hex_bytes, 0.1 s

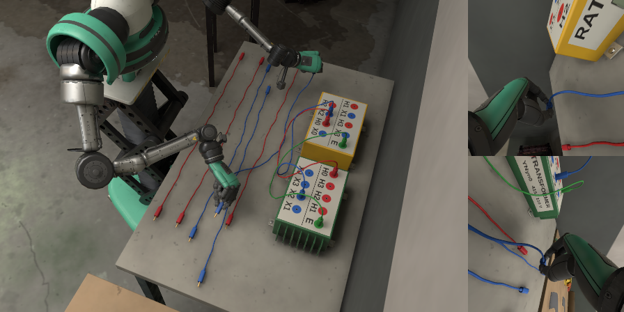R -25 1122 611, -27 78 -56, 88 -4 -47, 1, tips 15 36 124, 16 59 125, 6 44 64, -10 41 57, -22 41 52. L 322 1116 1191, 32 76 57, -94 19 27, 2, tips 15 -34 124, 16 -59 125, 7 -44 66, -10 -41 58, -21 -41 53. Base. Camera 1209, 1 82 58, 100 -1 0

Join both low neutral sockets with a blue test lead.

8038597477FC8B1829FFF8008008008008008008008008008008008007FC80B7F48297C97457F0878744FFF800800800800800800800800800800800800800800800800800800
